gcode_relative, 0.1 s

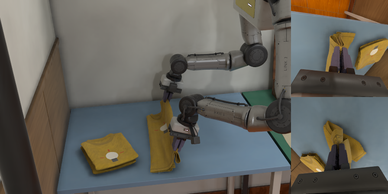R 361 -200 101, 34 0 -94, -94 0 -34, 4. L 376 180 102, 35 0 -94, 94 -1 35, 5. Base. Camera 544 1344 907, -5 -89 -45, -99 9 -7

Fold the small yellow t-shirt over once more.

T1 G91 G1 X-5.5 Y0.5 Z-5.0 A-0.1 B-1.4 C0.0 S0.0
T2 G91 G1 X-5.1 Y0.2 Z-5.5 A0.2 B-1.5 C0.0 S6.5
